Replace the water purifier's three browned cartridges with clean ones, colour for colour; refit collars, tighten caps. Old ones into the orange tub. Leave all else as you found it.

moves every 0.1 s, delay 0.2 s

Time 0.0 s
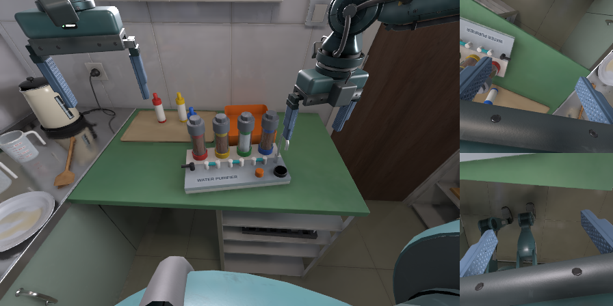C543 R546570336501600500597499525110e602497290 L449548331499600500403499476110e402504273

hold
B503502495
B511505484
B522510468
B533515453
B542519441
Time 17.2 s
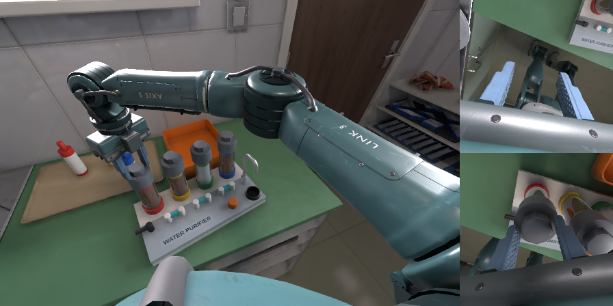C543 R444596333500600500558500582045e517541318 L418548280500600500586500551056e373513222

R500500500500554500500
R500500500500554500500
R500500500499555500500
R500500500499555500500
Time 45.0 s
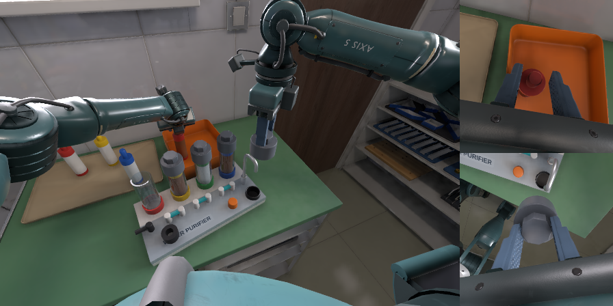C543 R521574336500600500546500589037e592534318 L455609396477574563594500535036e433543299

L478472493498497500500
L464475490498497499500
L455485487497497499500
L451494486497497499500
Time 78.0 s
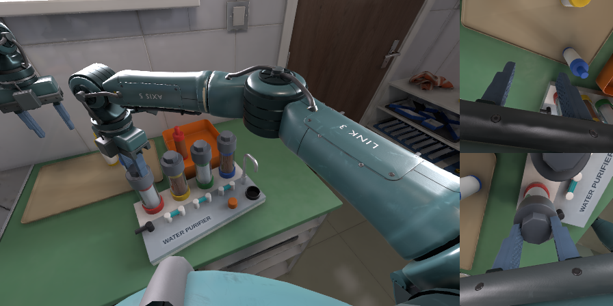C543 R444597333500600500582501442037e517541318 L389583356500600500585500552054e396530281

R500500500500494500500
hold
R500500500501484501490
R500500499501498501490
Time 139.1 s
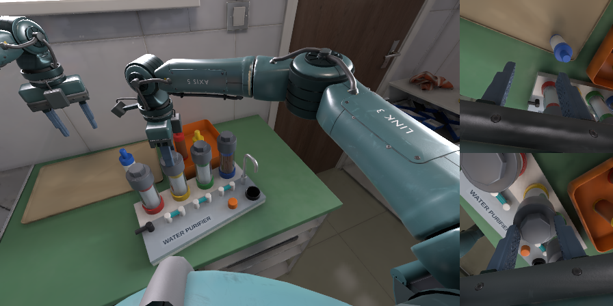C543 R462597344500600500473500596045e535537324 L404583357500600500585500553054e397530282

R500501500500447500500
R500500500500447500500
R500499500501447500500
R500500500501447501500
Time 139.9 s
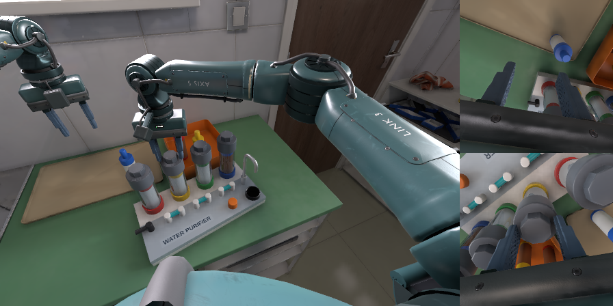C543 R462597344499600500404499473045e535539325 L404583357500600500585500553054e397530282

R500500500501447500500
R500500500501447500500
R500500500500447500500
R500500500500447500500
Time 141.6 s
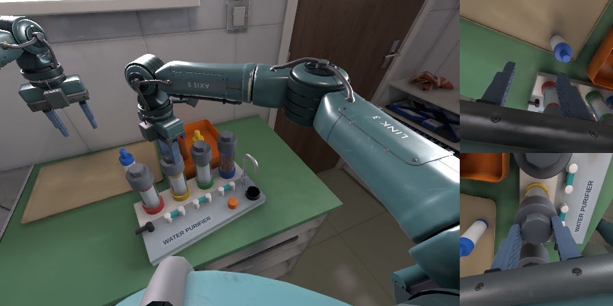C543 R462597344500600500575500434038e535541325 L404583357500600500585500553054e397530282

R500500500500523500490
R500500500500543500500
R500500500500552500500
R500500500500554500500
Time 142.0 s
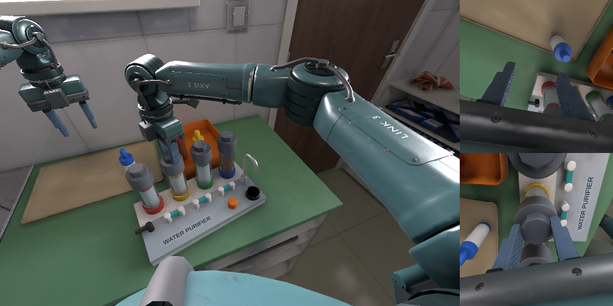C543 R462597344500600500565500424036e535541325 L404583357500600500585500553054e397530282

R500500501500555500500
R499500501500555500500
R499500501500554500500
R500500501499554500500
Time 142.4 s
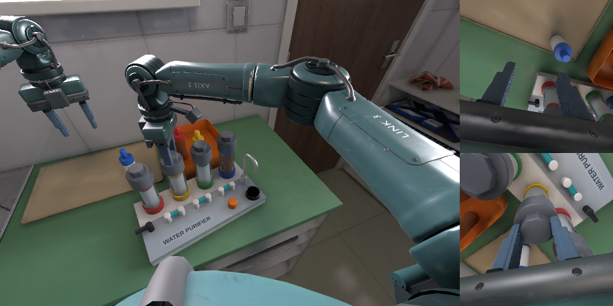C543 R462597344500600500492500400036e535541325 L404583357500600500585500553054e397530282

R500500501499555500500
R500500501499555500500
R500500501499555500500
R500500501499555500500e500494499
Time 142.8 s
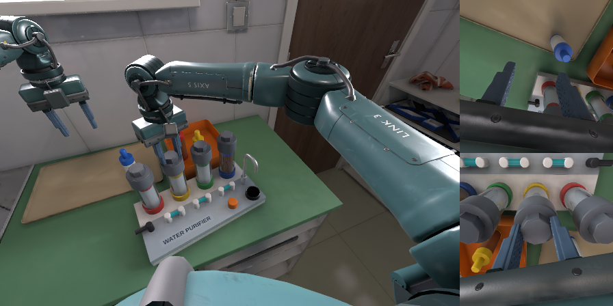C543 R462597344500600500422500437036e535540325 L404583357500600500585500553054e397530282

R500500501500555500500
R500500501500555500500
R500500501500554500500
R500500501500553500500
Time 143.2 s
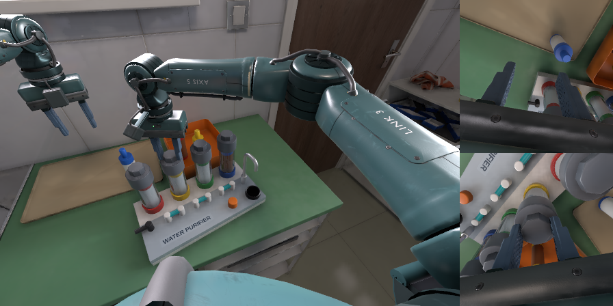C543 R462596344500600500401500513036e535538325 L404582357500600500585500553054e397530282

R500500501500544500500
R500500501500533500500
R500500501500525500500
R500500501500520500500
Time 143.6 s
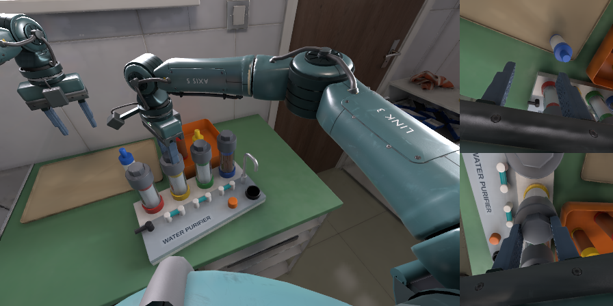C543 R462596344500600500436500577036e534537324 L404582357500600500585500553054e397530282

R500500501500512500500
hold
hold
R500500501500504500515
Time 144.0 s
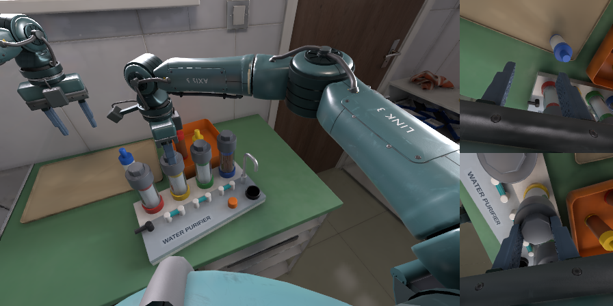C543 R462596344500600500458500591037e534536324 L404582357500600500585500553054e397530282

hold
hold
hold
R500498499
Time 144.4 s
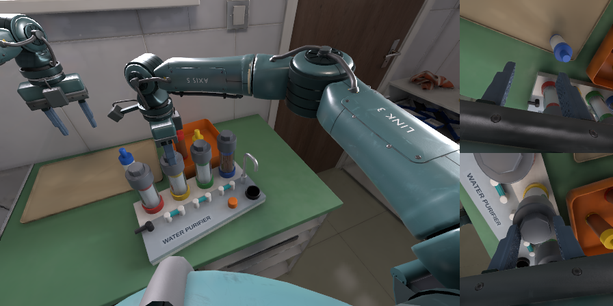C543 R462596345500600500460500592048e534536324 L404582357500600500585500553054e397530282

R501485500500502500500
R505472503500505500500
R519471512500511500500
R535478521500517500500
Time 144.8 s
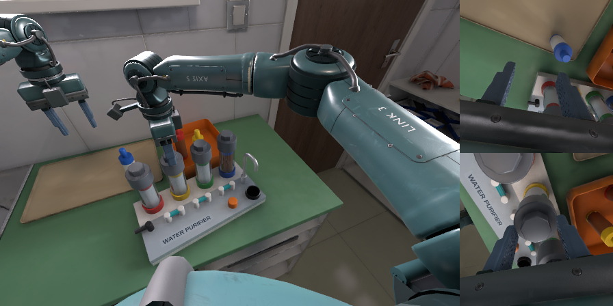C543 R462594344500600500462500592052e535535324 L404582357500600500585500553054e397530282

R545489527499518500500
R548499529499516500500
R548507529500515500500
R546509529500514500500
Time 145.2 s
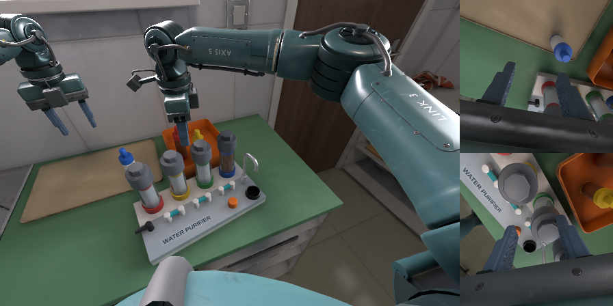C543 R475584352500600500483500598052e545530326 L404582357500600500585500553054e397530282

R540508525500512500500
R531507520500509500500
R517504511500505499500
hold
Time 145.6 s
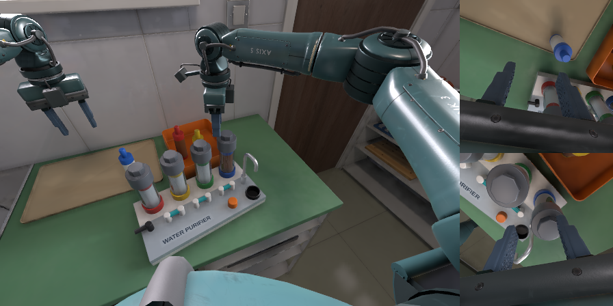C543 R495587364499600500503500600052e560532327 L404582357500600500585500553054e397530282

R500500500
hold
R500501500500501500500
R500507500500505500500
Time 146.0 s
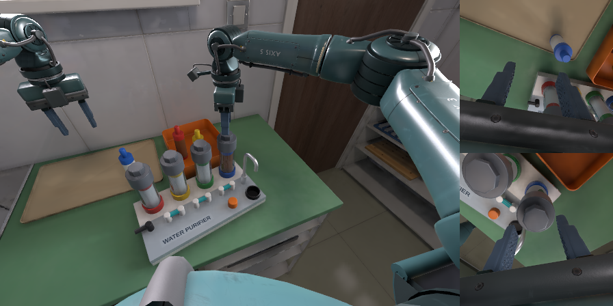C543 R499588367500600500508500600052e562533327 L404582357500600500585500553054e397530282

R500515500500509500500
R500519500500511500500
R500517499500511500500
R500510499501507501500
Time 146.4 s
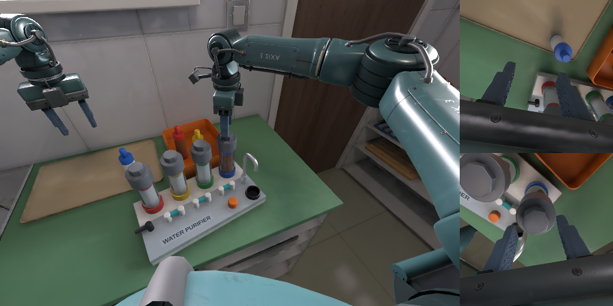C543 R499591367500600500515500599052e562534327 L404582357500600500585500553054e397530282

hold
R500500500500500500500
hold
R499500500500500500460
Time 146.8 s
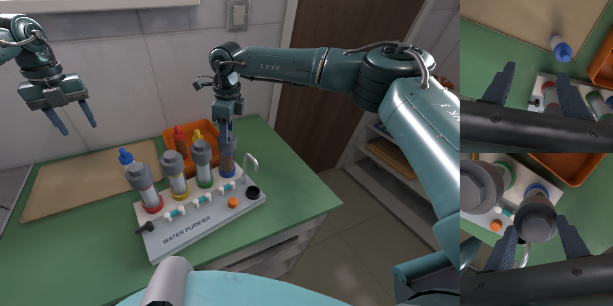C543 R499596367499600501525500597052e563536327 L404582357500600500585500553054e397530282

R500500500500500500460
R500500500500500500460
R500500500500500500462
hold
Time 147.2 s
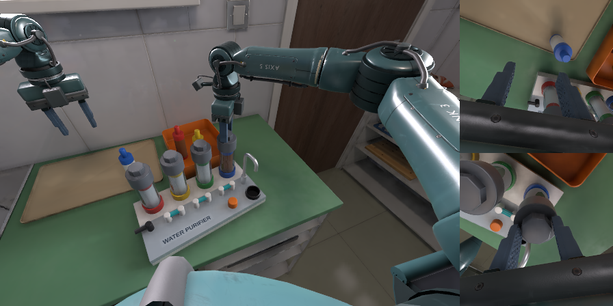C543 R499596367500600500525500597038e563536327 L404582357500600500585500553054e397530282

hold
R500500500500488500500
R500500500500466500500
R500500500500449500500
R500500500500444500500
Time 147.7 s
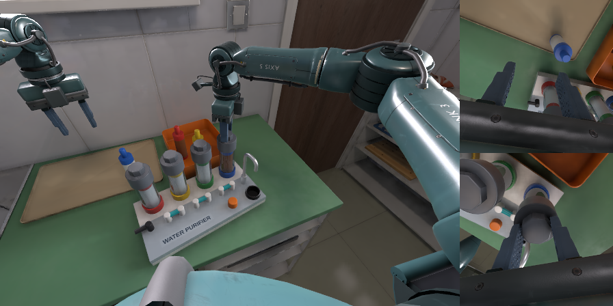C543 R499596367500600500519500598036e563536327 L404582357500600500585500553054e397530282

R500500500501444500500
R500500500501444500500
R500500501501444500500
R500500501501444500500
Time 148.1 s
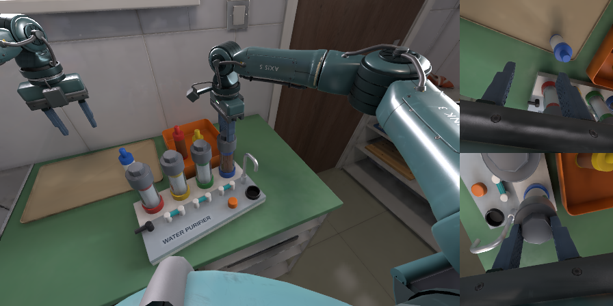C543 R499596367500600500444500583036e563538327 L404582357500600500585500553054e397530282

R500500501501444500500
R500500501501445501500
R500500501501445501500
R500500501501444501500
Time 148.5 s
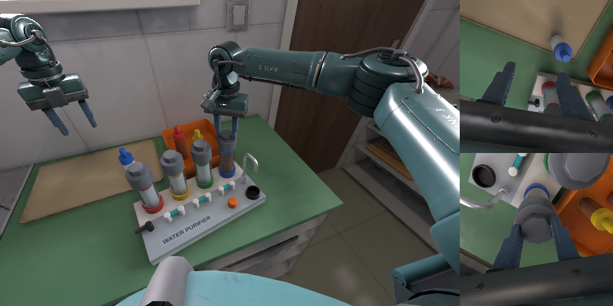C543 R499596367500600499401500515036e562539327 L404582357500600500585500553054e397530282

R500500501501444501500e501497500
R500500501501444501500
R500500500501444501500
R500500500501445501500
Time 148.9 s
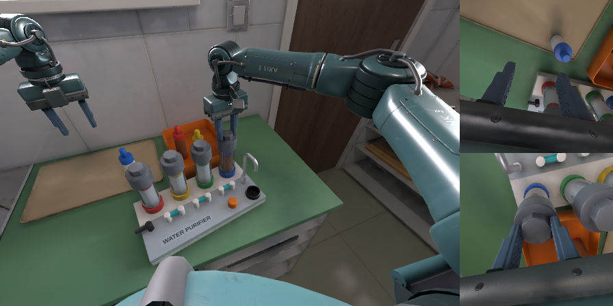C543 R499596367501600500422500437036e562539327 L404582357500600500585500553054e397530282

R500500500500445501500
R500500500500444501500
R500500500500444501500
R500500500500444501500
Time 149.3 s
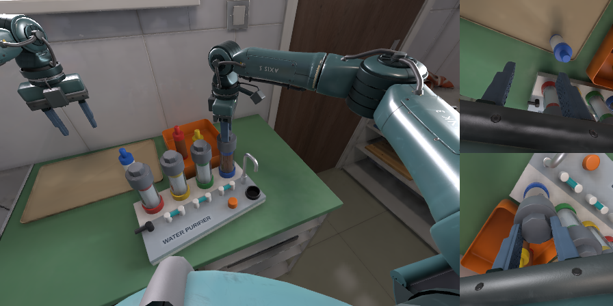C543 R499596367500600500493500400036e563539327 L404582357500600500585500553054e397530282

R500500500500444501500
R500500500500445500500
R500500500500445500500
R500500500500444501500
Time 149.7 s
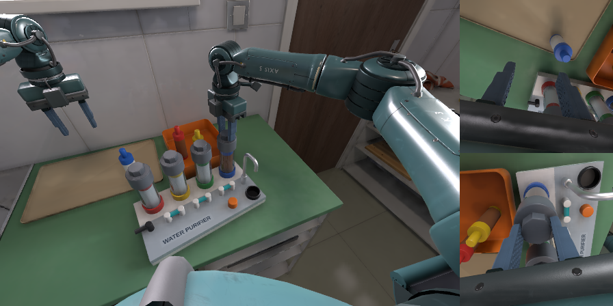C543 R499596367500600500569500428036e563540327 L404582357500600500585500553054e397530282

R500500500500444501500
R500500500500444501500
R500500500501444501500e502499500
R500500500500445501500
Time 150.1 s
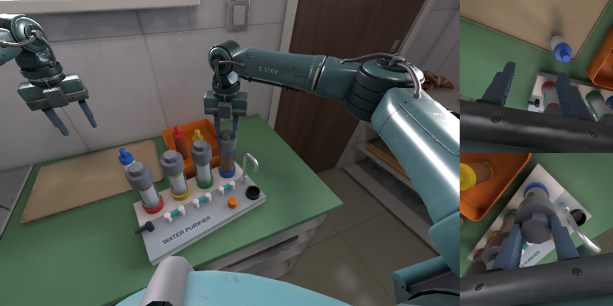C543 R499596367500600500600500502036e563541327 L404582357500600500585500553054e397530282

R500500500500457501510
R500500500500478501509
hold
hold
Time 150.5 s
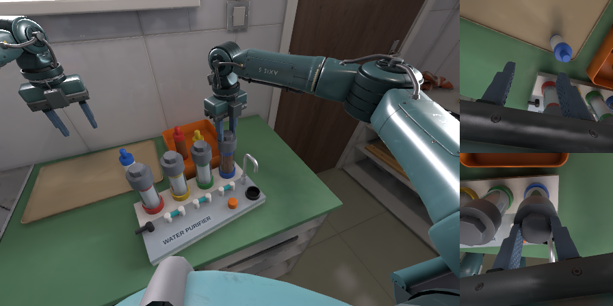C543 R499596367500600500571500570036e563541327 L404583357500600500585500553054e397530282

R500500500500512500500
R500500500500533500500
R500500500500547500500
R500500500500551500500
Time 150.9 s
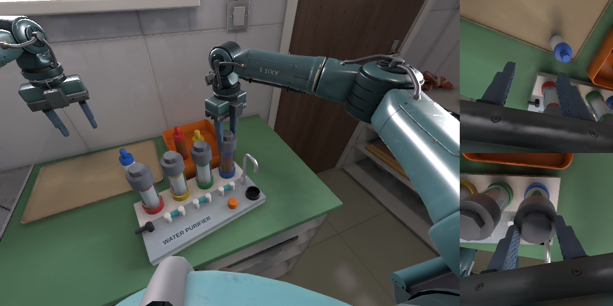C543 R499596367500600500572500569045e563542327 L404582357500600500585500553054e397530282

R500500500499552500500
R500500500499552500500
R500500500500552500500e500497500
R500500500500552500500
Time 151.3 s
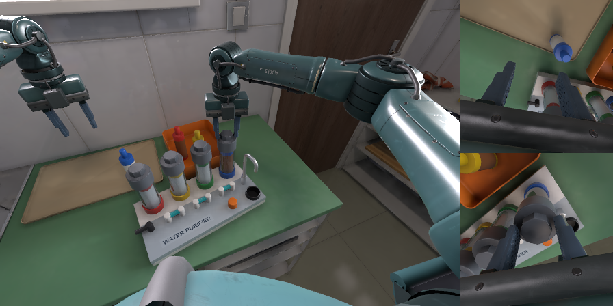C543 R499596367500600500600500504045e563541327 L404582357500600500585500553054e397530282

R500500500500552500500
R500500500500552500500
R500500500500552500500
R500500500499552500500
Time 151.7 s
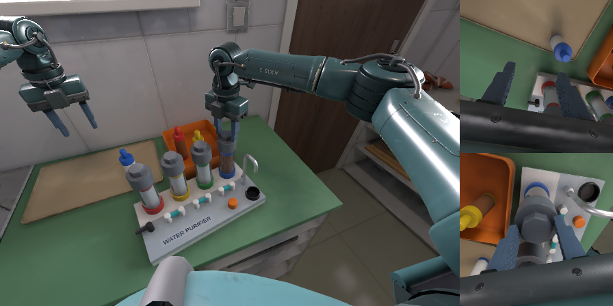C543 R499596367500600500574500433045e563541327 L404583357500600500585500553054e397531282

R500500500499552500500
R500500500500551500500e499495500
R500500500500551500500
R500499500500552500500
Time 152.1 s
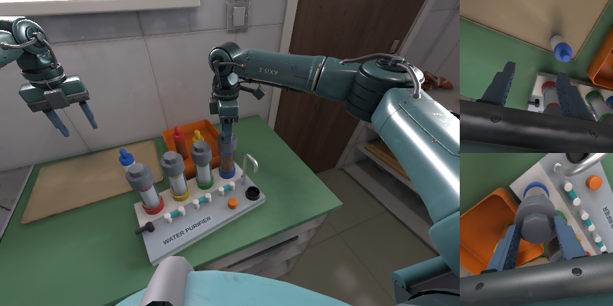C543 R499596367500600500506500400045e563541327 L404583357500600500585500553054e397531282

R500499500500552500500
R500500500500552500500
R500500500500552500500
R500500500500552500500
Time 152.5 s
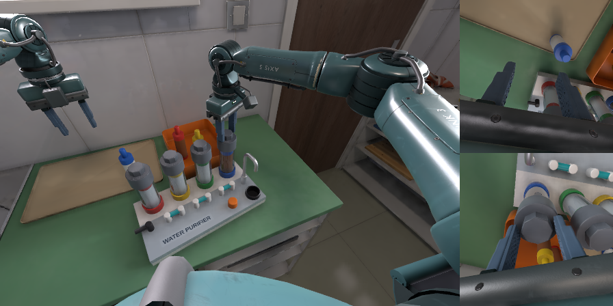C543 R499596367500600500435500424045e563539327 L404582357500600500585500553054e397530282

R500500500500540500500
R500500500500520500500
hold
hold
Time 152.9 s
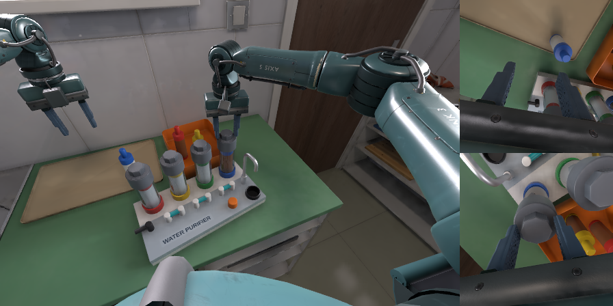C543 R499596367500600500401500485045e563538327 L404582357500600500585500553054e397530282

R500500500500499500460
R500500500500499500460
R500500500500500500460
R500501500500500500462
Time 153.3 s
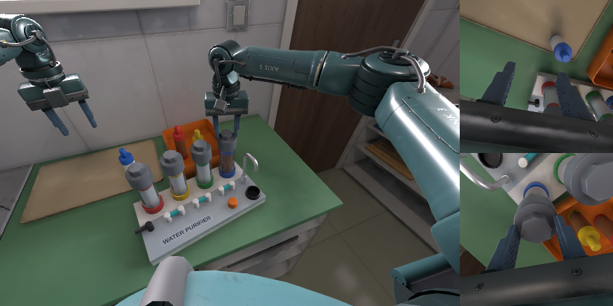C543 R499595367500600501401500490045e563538327 L404582357500600500585500553054e397530282

R500500500500496500500
R500500500500479500500
R500500500500460500500
R500500499500450500500
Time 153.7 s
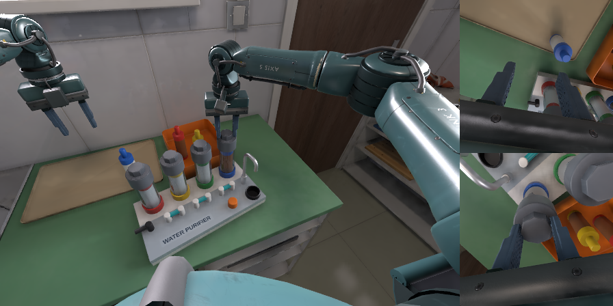C543 R499595367500600501401500487036e563538327 L404582357500600500585500553054e397530282

R500500499500448500500
R500500499500448500500
R500500499500448500500
R500500500500448500500
